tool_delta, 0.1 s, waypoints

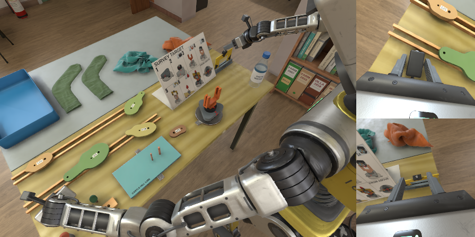R 273 621 930, -48 71 51, 73 0 68, 55. L -431 741 179, -52 79 33, 53 0 85, 46. Base. Camera 774, 0 81 59, 100 0 0

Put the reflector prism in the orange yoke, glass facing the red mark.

R500500500 L500500499499500501500 B500500500
